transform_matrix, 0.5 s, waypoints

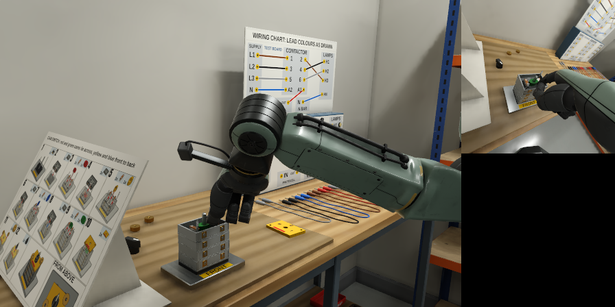R 343 283 116, 6 14 -99, 92 -40 0, 0, tips 42 93 113, 37 132 145, 7 48 78, -14 45 71. Base. Camera -262 517 399, 91 -37 -19, -38 -93 2
matrix: 0.394 0.917 0.062 0.343 0.906 -0.399 0.142 0.283 0.155 0.001 -0.988 0.116; gripper: 0.000; thumb: 0.042 0.093 0.113; index: 0.037 0.132 0.145; middle: 0.007 0.048 0.078; ring: -0.014 0.045 0.071
base: 0.000 0.000 0.000

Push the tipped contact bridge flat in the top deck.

matrix: 0.394 0.917 0.063 0.344 0.906 -0.399 0.142 0.284 0.155 0.001 -0.988 0.113; index: 0.037 0.133 0.144
